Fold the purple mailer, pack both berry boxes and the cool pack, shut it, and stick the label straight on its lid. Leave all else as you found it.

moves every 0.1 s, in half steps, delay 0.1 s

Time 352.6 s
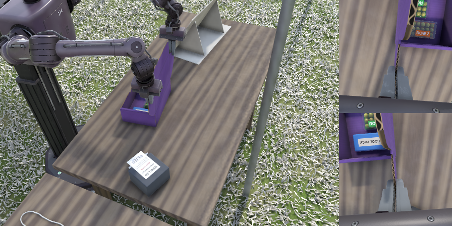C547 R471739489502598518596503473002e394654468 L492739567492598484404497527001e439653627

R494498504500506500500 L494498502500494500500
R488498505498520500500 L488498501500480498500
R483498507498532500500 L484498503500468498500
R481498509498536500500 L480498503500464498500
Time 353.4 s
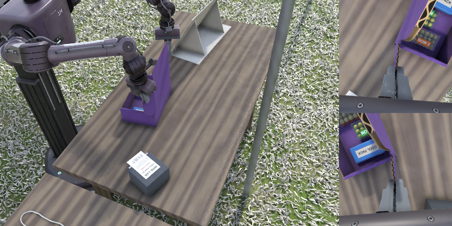C547 R467739491509598515583501445002e388656460 L488739568499599484400499496001e439654636

R485500513500536498500 L480500497498464498500
R485500513500536498500 L480500497498464498500
R485500513500538498500 L480500495498464498500
R485500515500538498500 L478500494498464496500
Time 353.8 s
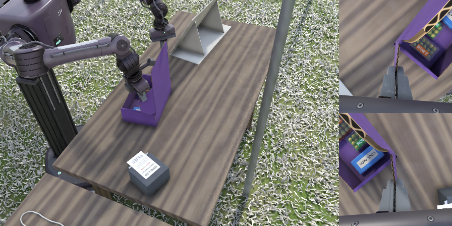C547 R463739493515598511562499421002e385657457 L484739567507598484406501465001e438656640

R485500515500536496500 L478500494496464496500
R487500515500536496500 L480500493496464496500
R489500515500536498500 L482500493496464496500
R489500515500536496500 L482502493496464496500
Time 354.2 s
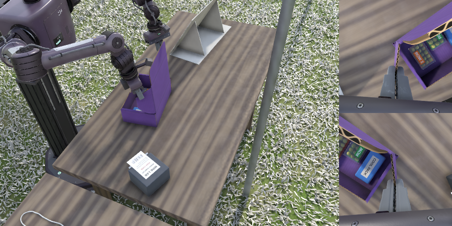C547 R461739497521598506537498407002e383659455 L480739566515598485420503440001e438657642

R489502517500536496500 L485502491496462496500e503498490
R491502517502536496500 L485502491496462496500
R491502517502536496500 L485502491494464496500
R491502517502538494500e511496511 L485502491494464496500
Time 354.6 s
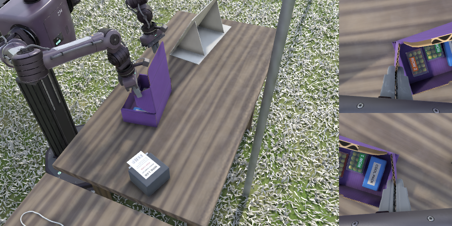C547 R459740500525597501513497401002e384659455 L477740564520597488437503422001e438657641

R491502517502538494500e513490515 L485502491494464494500
R493502516502536494500e513482519 L485502491494464494500e503492480
R491504515503536492500e513486517 L485504491492464493500e500482476
R491504515503536488500e513498513 L485506491491464489500e501490480
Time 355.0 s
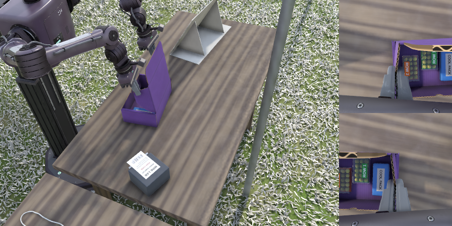C547 R458741504529595494482499402002e386657458 L474741561528596491464501407001e439656638

R485508515501530484500 L480510495491470485500
R477516510496516476500 L474518504490484475500
R469522508492504469500 L469522510490496467500
R465524508490500467500 L469526512490500465500
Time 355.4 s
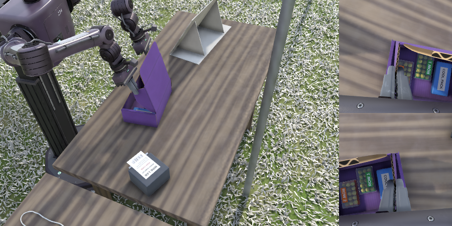C547 R455743507541590487463503407002e387657459 L470743560542590490483497401001e439655636

R468528506490498467500 L471530514492502465500
R472532502488494471500 L473534514494506468500
R472534500487490479500 L475538514498510474500
R468542502489488491500 L473546518505512486500
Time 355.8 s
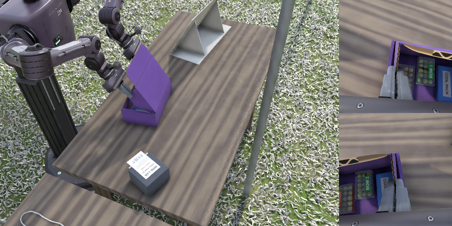C547 R449749508563575482467504406002e389661458 L463749562563576484479496402001e441658633

R466552504492490503500 L471556518508512499500
R468562504495492508500 L471566516508508507500
R476554504 L475558512505504508500
R486532501501498510500 L483536509
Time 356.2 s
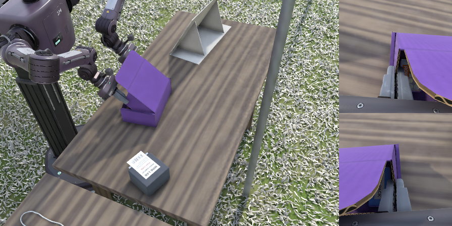C547 R443759509570569481475499403003e393667459 L459759564569569479471501404002e444665628

L489520507505500508500
L491512507
hold
R498498502500500500500 L498500500500500500500
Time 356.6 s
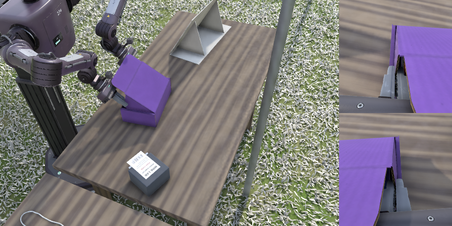C547 R442762509569570482476499403002e393669459 L458762565569569480471501404001e445667627

hold
R500498502
hold
hold
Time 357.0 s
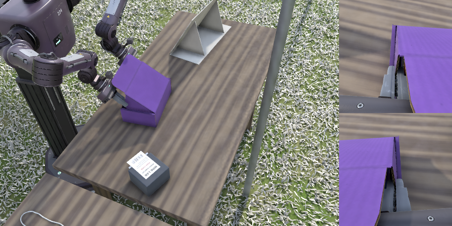C547 R442762509569570481475499403002e394670460 L458762565570569480471502404001e445667626

R498498502500498500540 L496498502500502500540
R498498502500498500540 L496498502500502500540
R498498502500500500540 L498498502500500500540
R496498502500500500540 L498498502500500500540
R496498504500498500540 L496500500500502500540
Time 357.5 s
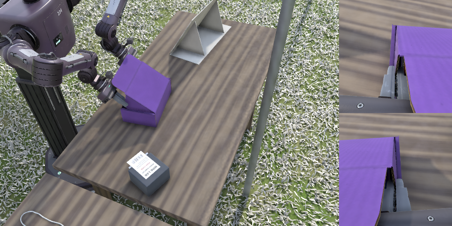C547 R442762509569570481475499403002e394670460 L458762565570569480471502404001e445667626

R498498504500498500534 L496498500
hold
hold
R494498502 L494498504500500502500
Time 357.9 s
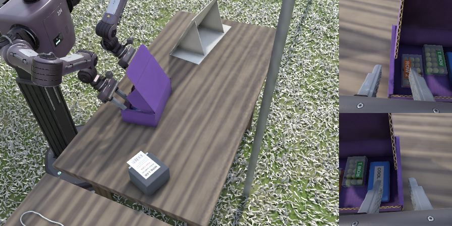C547 R442762509569570482476499403042e393669459 L458762565569569480470502405044e444667627

R464484496501500508500 L470486522503500510500
R435468485503502512500e465472478 L449472547505500512500e490472535
R439476460505504516500e423466449 L467480570505498516500e472464588
R461496433508504525500e375488419 L502498584506496526500e450482649
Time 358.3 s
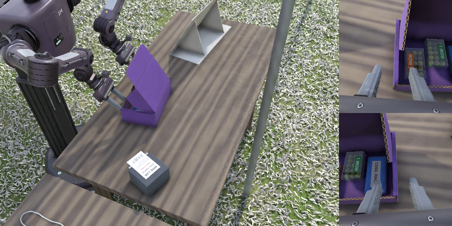C547 R435759507565574483476499403044e389666457 L452759570565573481470502405044e443664631

R481492429514502527500e348518413 L533502570504498530500e434520664
R494472435518500523500e354538434 L557496548502502532500e437546632
R505444452523498518500e384532464 L575486521500506530500
R514420471525498512500 L584480498498510526500
